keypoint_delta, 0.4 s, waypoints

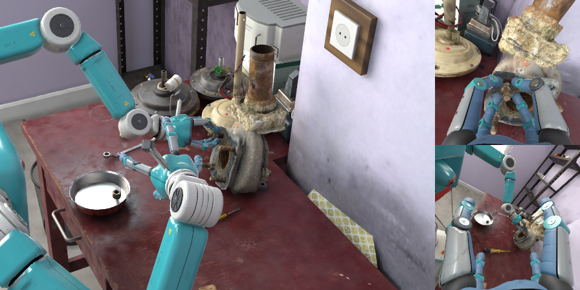R -65 850 1079, -32 29 90, 94 19 27, 126, tips 0 -73 123, 72 0 123, 0 72 123, -72 0 123. L 42 1103 1509, 92 29 26, 34 -93 -17, 24, tips 0 18 123, 20 0 123, 0 -19 123, -19 0 123. Camera 1227, 3 60 80, 100 -5 0

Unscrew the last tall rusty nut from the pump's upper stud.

R500501501 L500501500493521504507483496t500498499i497500500m500508500r502500499
